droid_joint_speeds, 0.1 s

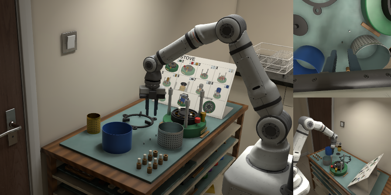R joints -4 27 100 3 55 56, 581 47 140, -4 4 -100, -81 -59 1, 24. Torso joints 508. Base. Camera -226 1359 815, 50 -79 -36, -83 -55 5

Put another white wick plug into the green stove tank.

[-0.40, 0.01, 0.17, 0.10, -0.17, 0.32, 0.78, 0.000, 0.000, 0.000, 0.00]
